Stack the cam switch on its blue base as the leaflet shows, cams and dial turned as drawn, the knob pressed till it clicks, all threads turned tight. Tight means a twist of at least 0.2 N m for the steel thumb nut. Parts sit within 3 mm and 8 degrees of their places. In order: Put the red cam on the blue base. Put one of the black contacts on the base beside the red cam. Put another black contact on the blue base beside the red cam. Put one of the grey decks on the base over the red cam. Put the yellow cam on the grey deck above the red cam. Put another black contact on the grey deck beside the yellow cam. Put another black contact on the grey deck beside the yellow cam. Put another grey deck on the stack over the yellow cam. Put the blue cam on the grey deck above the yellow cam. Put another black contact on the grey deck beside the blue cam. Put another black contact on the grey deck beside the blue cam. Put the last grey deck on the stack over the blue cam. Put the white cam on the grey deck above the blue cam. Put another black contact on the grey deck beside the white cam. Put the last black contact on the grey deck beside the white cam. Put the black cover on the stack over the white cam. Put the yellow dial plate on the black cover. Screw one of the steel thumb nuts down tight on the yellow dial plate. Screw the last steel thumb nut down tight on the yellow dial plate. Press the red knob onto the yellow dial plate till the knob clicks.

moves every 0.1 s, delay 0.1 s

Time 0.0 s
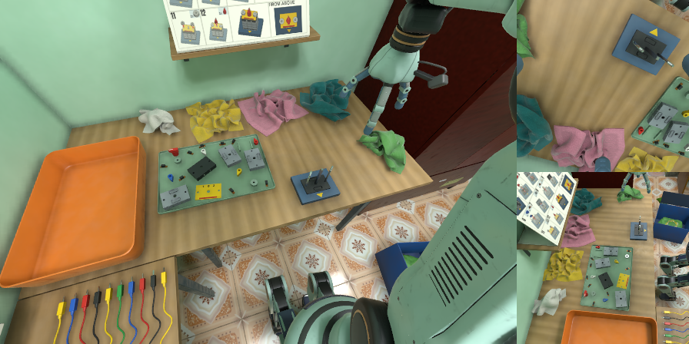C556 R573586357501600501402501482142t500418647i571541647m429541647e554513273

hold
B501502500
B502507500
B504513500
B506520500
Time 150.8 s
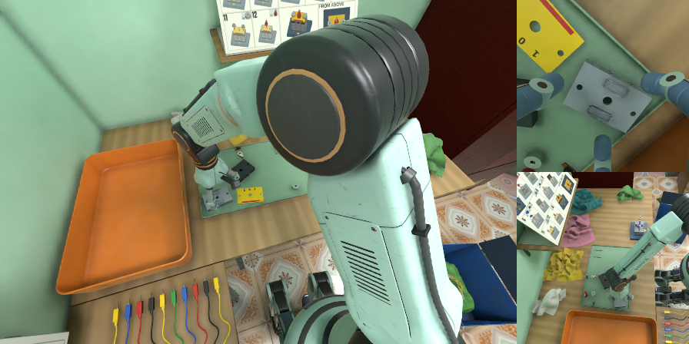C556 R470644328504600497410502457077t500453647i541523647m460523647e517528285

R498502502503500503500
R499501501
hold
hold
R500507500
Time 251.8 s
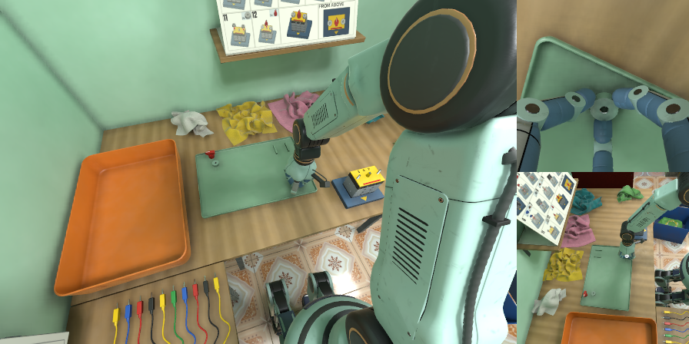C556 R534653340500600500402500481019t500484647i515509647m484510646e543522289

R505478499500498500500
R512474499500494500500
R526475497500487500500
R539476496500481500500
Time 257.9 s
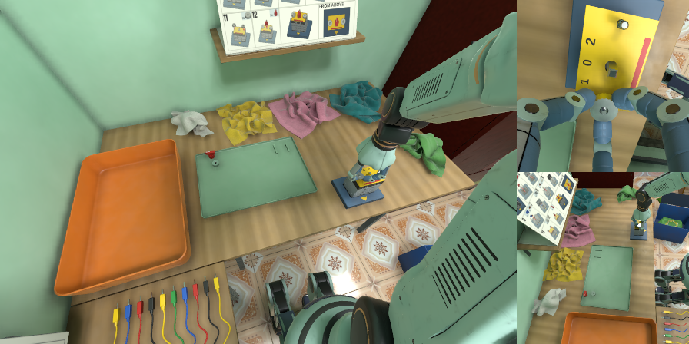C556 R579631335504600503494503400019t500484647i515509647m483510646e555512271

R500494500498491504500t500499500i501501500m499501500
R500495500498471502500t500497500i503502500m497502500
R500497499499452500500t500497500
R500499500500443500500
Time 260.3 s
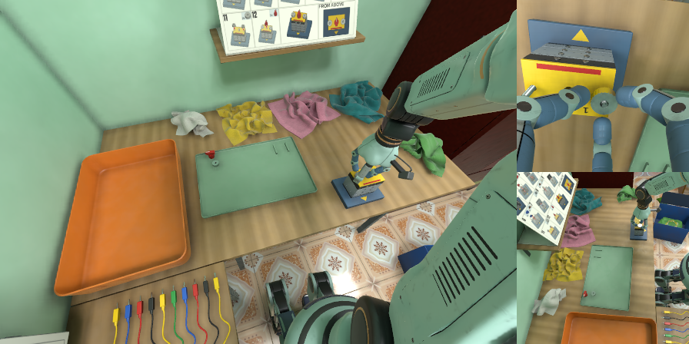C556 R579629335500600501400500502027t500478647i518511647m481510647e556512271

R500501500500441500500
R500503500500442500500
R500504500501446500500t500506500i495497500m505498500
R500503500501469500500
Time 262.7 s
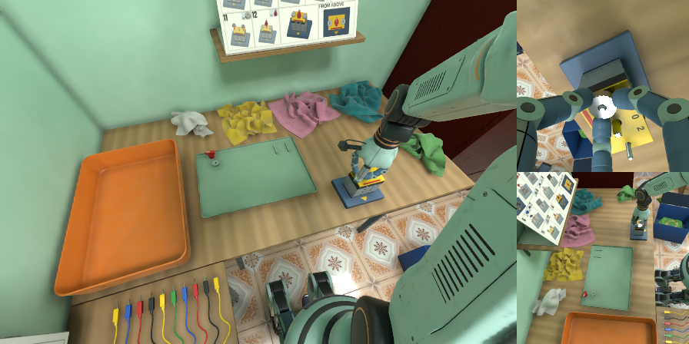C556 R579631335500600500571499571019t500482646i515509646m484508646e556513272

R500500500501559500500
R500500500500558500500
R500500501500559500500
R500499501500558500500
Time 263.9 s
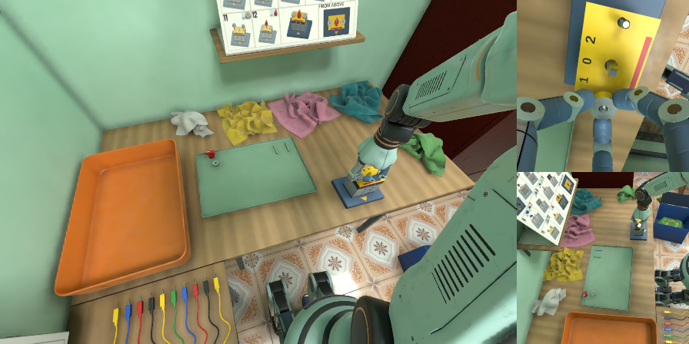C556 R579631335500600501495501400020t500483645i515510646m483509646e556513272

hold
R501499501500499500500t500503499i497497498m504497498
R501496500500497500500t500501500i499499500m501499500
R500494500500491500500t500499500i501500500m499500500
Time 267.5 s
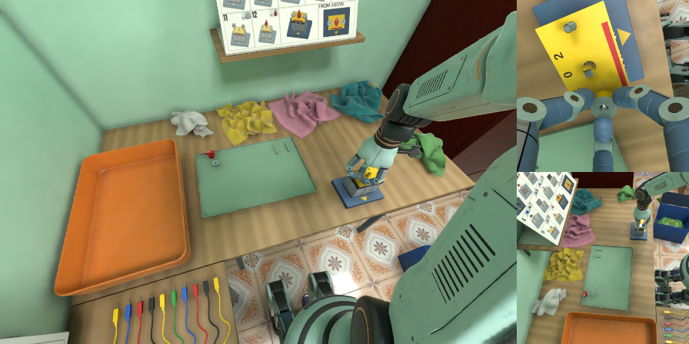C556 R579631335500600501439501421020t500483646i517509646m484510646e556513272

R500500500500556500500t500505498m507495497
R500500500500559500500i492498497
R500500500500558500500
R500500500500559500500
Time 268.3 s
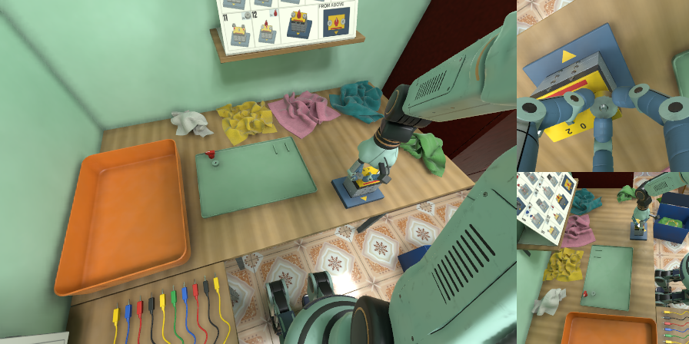C556 R579631335500600500432500573019t500483646i517508646m485509646e556513272

R500500501500557500500
R500500501500558500500i491499497m506495497
R500500501500559500500
R501500501500558500500
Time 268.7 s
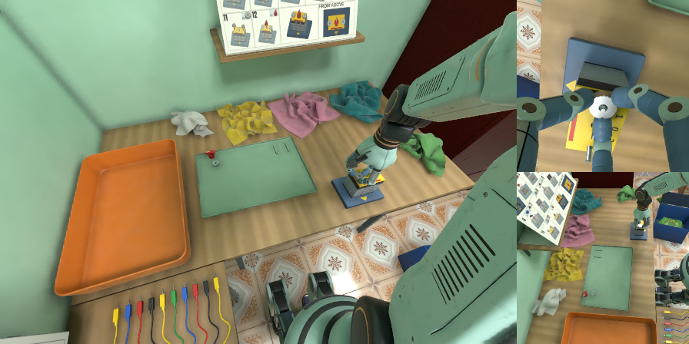C556 R579631335500600501512499599019t500483646i516508646m485508646e556513272

R501500501500559500500
R501500501500558500500
R501500500500559500500
R501499500500559500500
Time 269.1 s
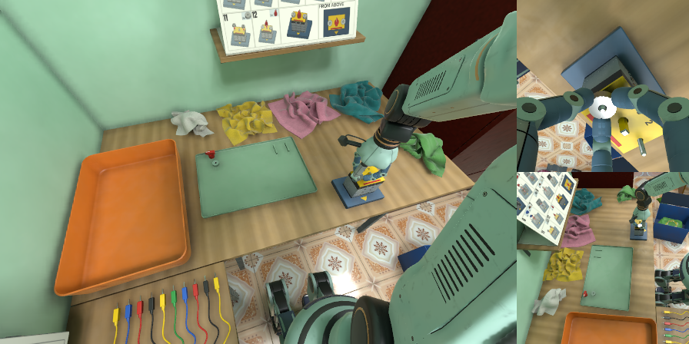C556 R579631335500600500585500553019t500482646i516508646m484508646e556513272

R501499500500558500500
R501500500500558500500
R501500500500558499500
R501500500500558499500
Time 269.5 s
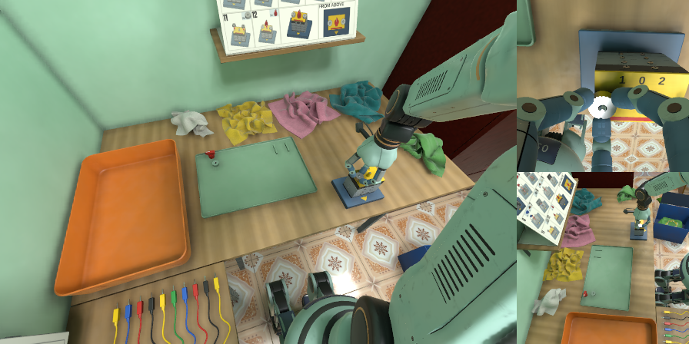C556 R579631335500600501594500467019t500482646i515508646m484508646e556513272

R500499500500557500500
R500499500500558500500i494499497m508496496
R500500500500558500500
R500500500500553500500
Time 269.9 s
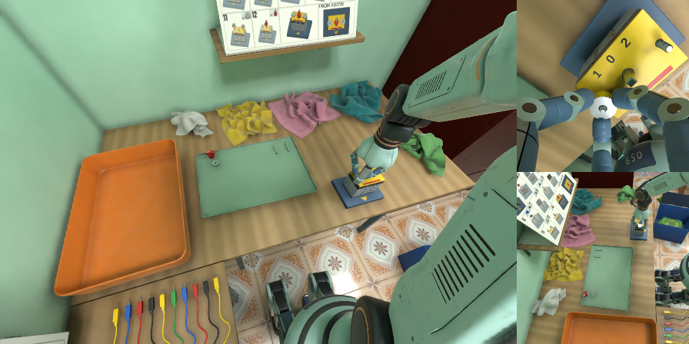C556 R579631335500600501535501406019t500483646i515509646m484508646e556513272

R500499500500534500500
R500499500500512500500
R500500500500502500500
hold
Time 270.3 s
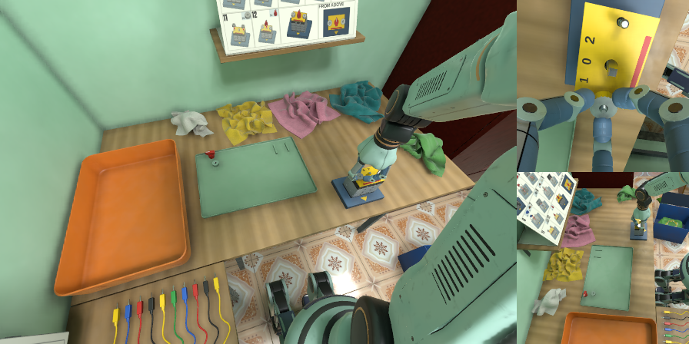C556 R579631335500600501494501400019t500483646i516509646m484509646e556513272

R500499500t500504498i495499498m506496497
R500496500500497500500t500501499i498500499m502499499
R500494499500490500500t500499500i501501500m499501500
R500495499500471500500t500497500i502501500m498501500
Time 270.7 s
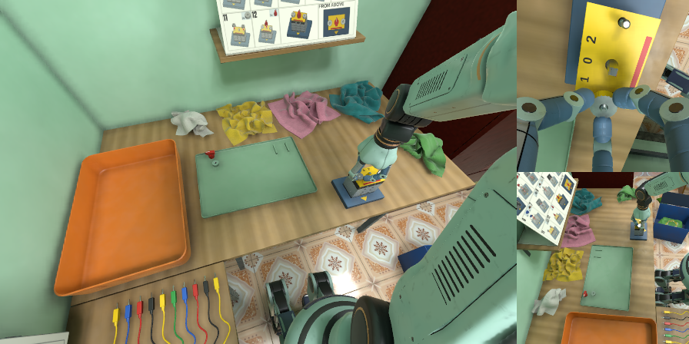C556 R579630335500600501498501400020t500482646i516510646m483509646e556513272

R500498500500452500500
R500500501500444500500i501500500
R500500500500443500500t500498500m499501500
R500500500500442500500i501500500
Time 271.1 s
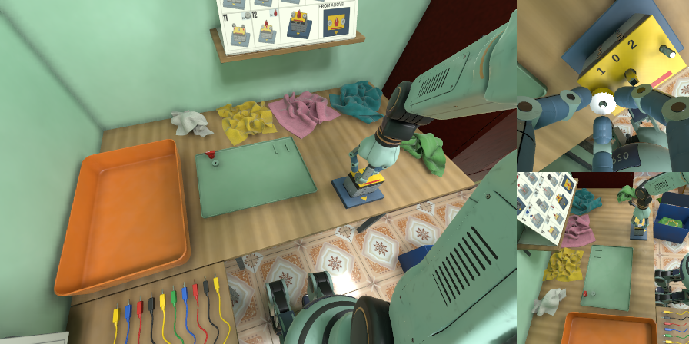C556 R579629335500600501564500423025t500480646i518510646m482510646e556512271

R500500500500442500500i501501501
R500500500501442500500
R500500500501442500500
R500500500500442500500
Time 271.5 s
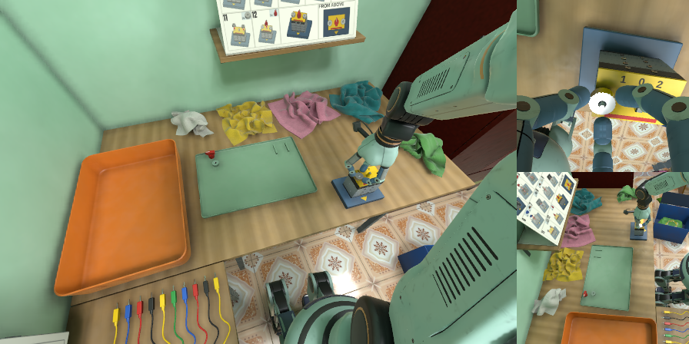C556 R579629335500600501600500501027t500478646i519511647m481511646e555512271

R500500500500442500500
R500500500500441500500
R500500500500441500500
R500500500500441500500
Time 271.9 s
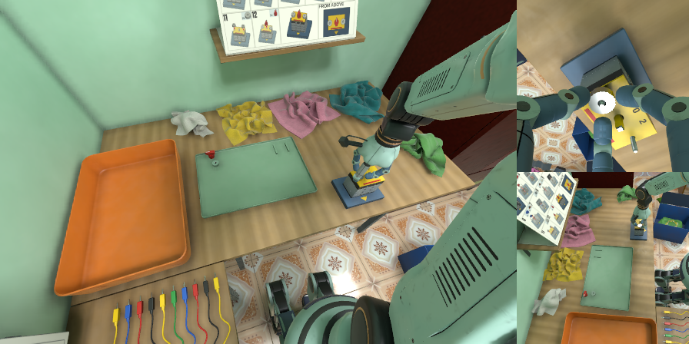C556 R579629335500600501563499578027t500478646i519511647m481511646e555512271

R501500500500441500500
R500500500500442500500
R500500500500442500500
R500500500500442500500
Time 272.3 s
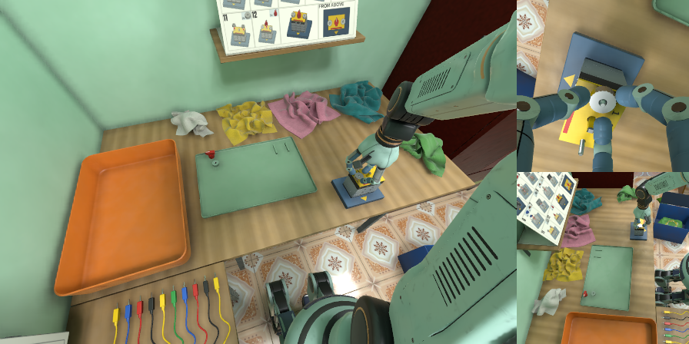C556 R579629335500600501479499598027t500478646i519511647m481511646e556512271

R500500500500441499500
R500500500500442499500
R500500500500442500500
R500500500500441500500
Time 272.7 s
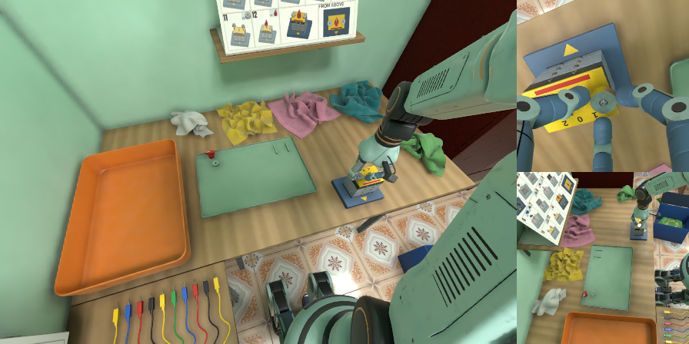C556 R579629335501600501411500545027t500478646i519511647m481511646e555512271

R500500500500441500500
R500500500500442500500
R500501500500442500500
R500503500500442500500
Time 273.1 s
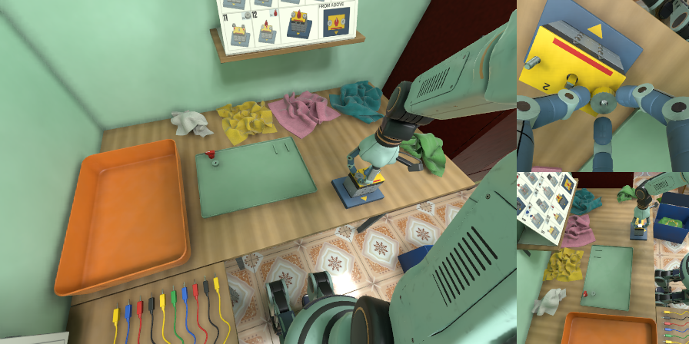C556 R579629335500600501409501458027t500478646i519511647m481511646e556512271

R500504500500447500500t500504500i496497500m504498500
R500503500501469500500
R500502500501492500500t500504500i496497500m504498500
R500500499500503500500t500501500i497498499m502499499
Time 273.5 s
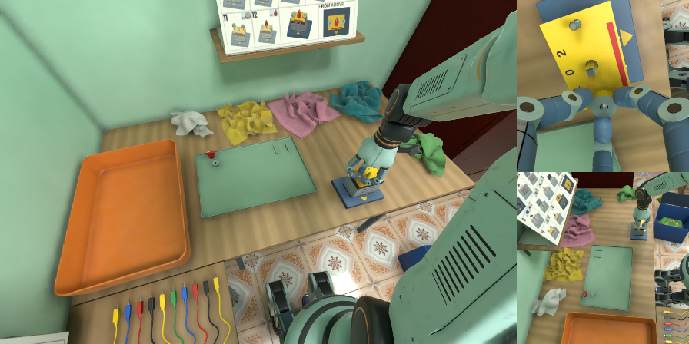C556 R579630335500600501449501414021t500482646i516509647m483509647e556513272

R500500500500508500500t500503498i493496496m506497496
R500501500500527500500t500505497i492496495m508496495
R500501500500548500500m507496497
R500500500500557500500t500504498i493498497m505496498
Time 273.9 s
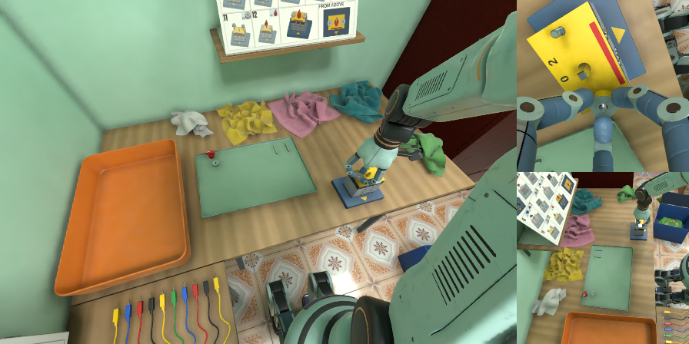C556 R579631335500600501426501433019t500482646i516508646m485509646e556513272

R500500500500558500500i492498497m506496497
R500500500500558500500
R500500500500558501500
R500500500500558501500
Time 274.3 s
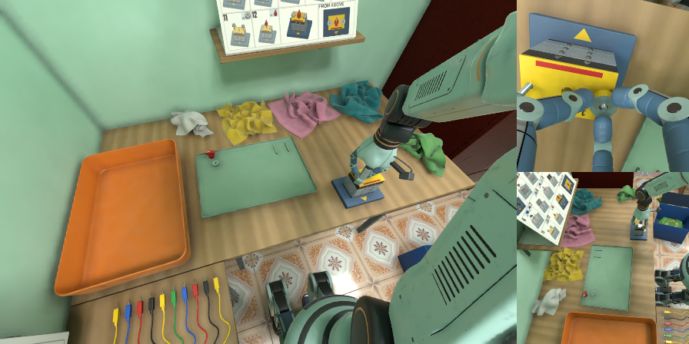C556 R579631335501600501401501515019t500482646i516508646m485509646e556513272

R500500500499558500500
R500500500499557500500
R500500501500558500500
R500500500500558500500
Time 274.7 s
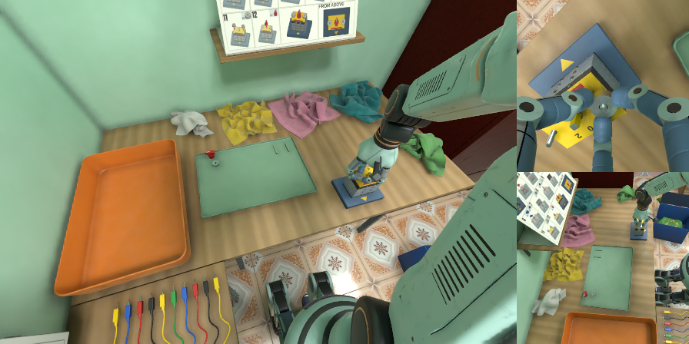C556 R579631335501600501449500586019t500482646i516508646m485509646e556513272

R500500500500558500500
R500500501500559500500
R500500501500558500500
R501500500500558500500
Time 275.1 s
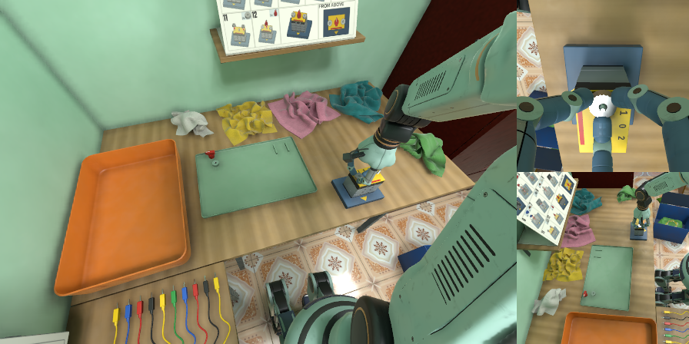C556 R579631335501600501534499594019t500482646i516508646m485508645e556513272

R501500500500558500500
R500500500500559500500
R500500500500558500500
R500500500500558500500t500505498m505497498
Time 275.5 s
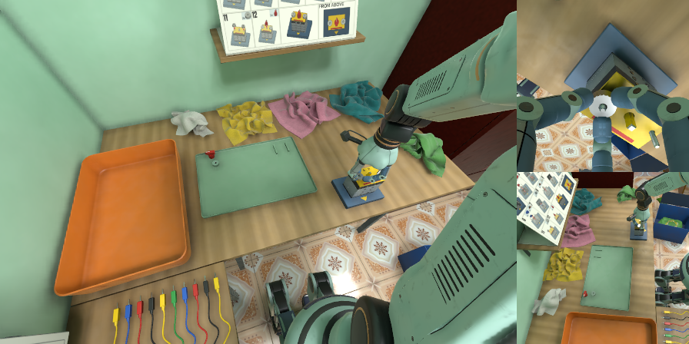C556 R579631335500600500594500533019t500482646i516508646m485508645e556513272

R501500501500559500500
R501500500500559500500
R500500500500559500500
R500500500500558500500
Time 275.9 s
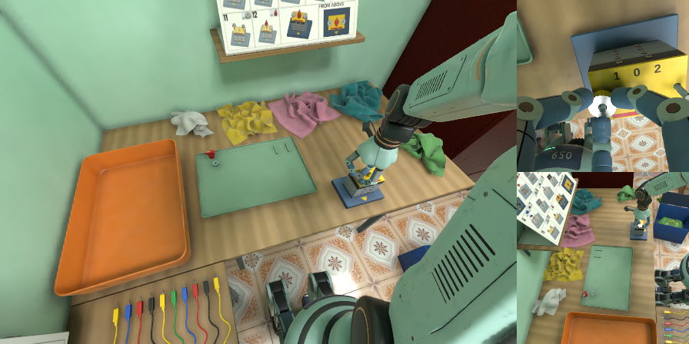C556 R579631335500600501585500448019t500482646i515508646m484508646e556513272

R500500500500559500500
R500500500500559500500
R500499500500555500500
R500499500500534500500
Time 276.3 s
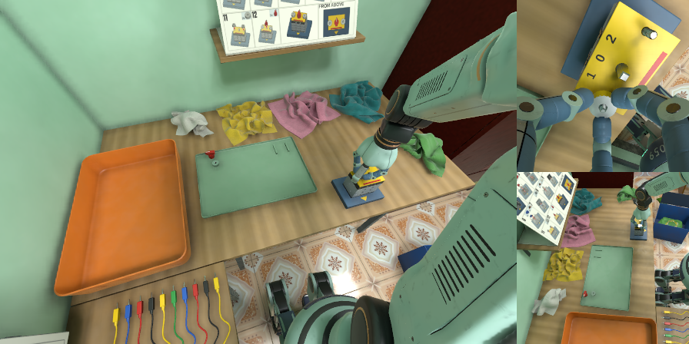C556 R579631335500600501514501401019t500482646i515508646m484508646e556513272

R500500500
Ri494498498m505497498
Rt500503499i496499498m504497498
R500499500t500502499i497499499m503498499
R500497501499497500500t500501500i499500500m501499500
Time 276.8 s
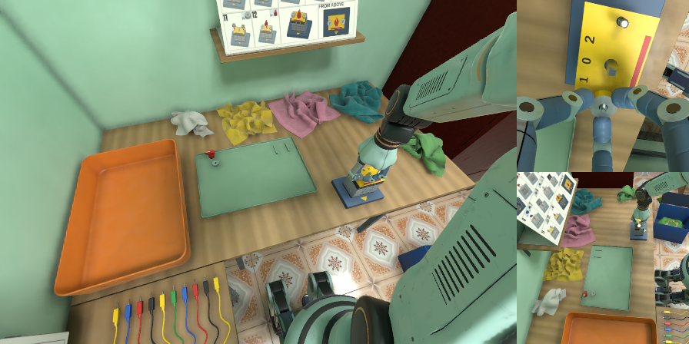C556 R579631335500600501495501400020t500482646i516509646m484508646e556513272

R500495501500491500500t500499500i501500500m499501500
R500496501500472500500t500498500i501500500m499501500
R500498500500452499500t500499500
R500500500500443500500t500499500i502501500m499501500
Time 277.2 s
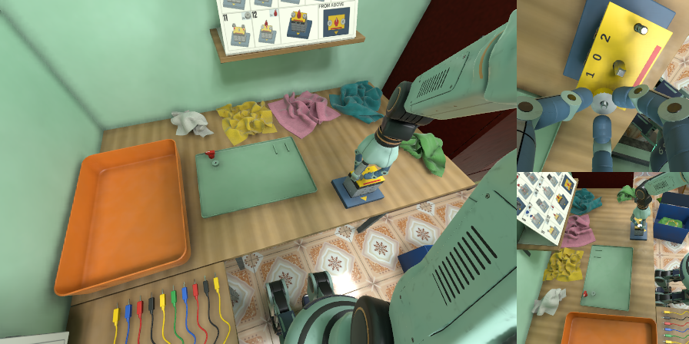C556 R579629336500600501525501403022t500481646i517509647m483509646e556512271

R500500500500441500500t500499501i502502500m499501500
R501500500500443500500t500498501m499501500
R500500500500441500500
R500500500500442500500
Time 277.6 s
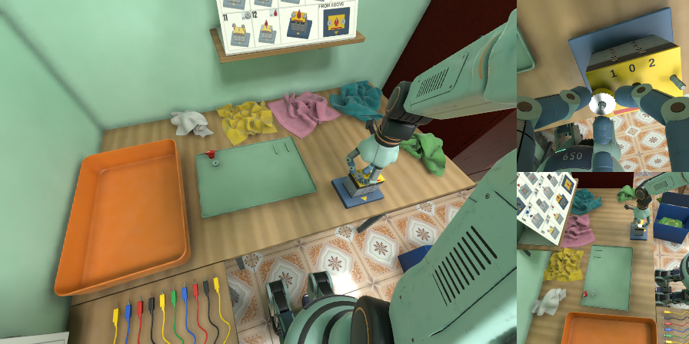C556 R579629335501600501591500458026t500479647i518511647m482510646e556512271

R500500500500442500500
R500500500500441500500
R500500500500442500500
R500500500500442500500
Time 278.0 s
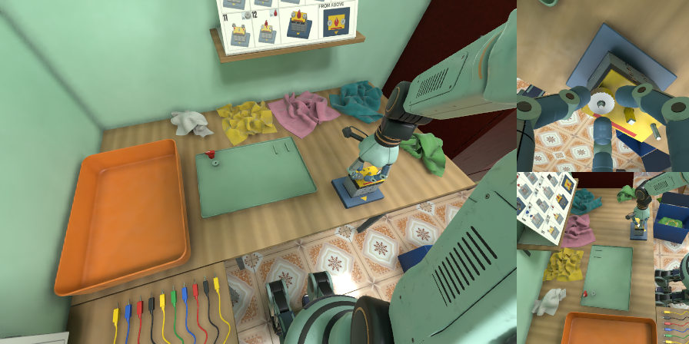C556 R579629335501600501590499544026t500479647i519511647m482510646e555512271

R500500500500442500500
R500500500500441500500
R500500500500442500500
R500500500500442500500
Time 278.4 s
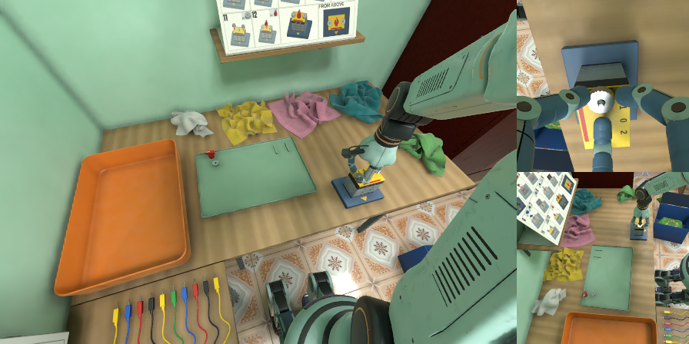C556 R579629335501600501523499597026t500479647i519511647m482510646e555512271

R500500500500441500500
R500500500500441500500
R500500500500442500500
R500500500500442500500
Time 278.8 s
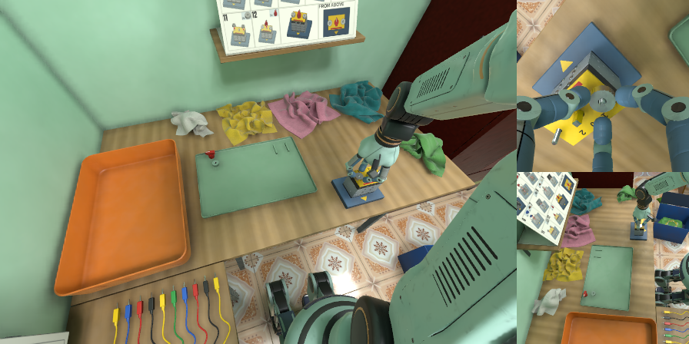C556 R579629335500600501439499579026t500479647i519511647m482510646e555512271

R500500500500441500500
R500500500500442500500
R500500500500442499500
R500500500500442499500
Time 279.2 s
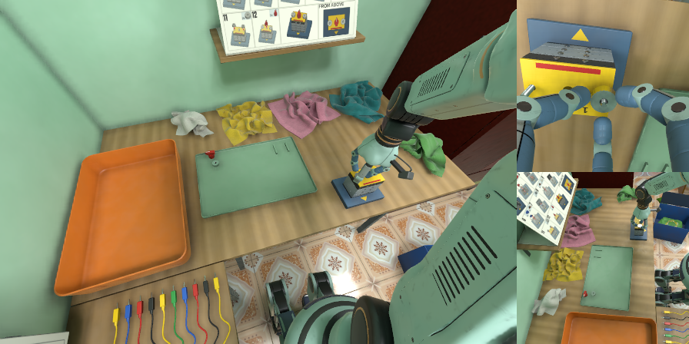C556 R579629335500600501400500502026t500479647i519511647m482510646e556512271

R500500500500441500500
R500502500500441500500
R500505500500447500500t500505500i496497500m504498500
R500504500500469500500
